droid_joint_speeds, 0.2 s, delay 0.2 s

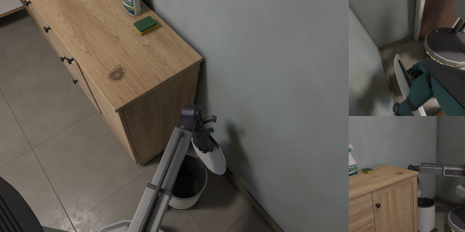R joints -52 92 229 152 101 -1, 579 481 602, 62 11 -78, -37 -83 -42, 83, tips 15 -2 122, 21 97 121, 4 97 123, -12 97 119, -28 96 101. Torso joints 268. Camera 242 78 1726, 16 46 -87, 96 -29 2

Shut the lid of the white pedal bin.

[-0.04, 0.01, -0.037, 0.00, 0.03, 0.03, 0.10, 0.000, 0.000, 0.000, 0.000, 0.000, 0.000, 0.000, 0.000, 0.000, 0.000, 0.000, 0.000, 0.000, 0.000, 0.000, 0.000]
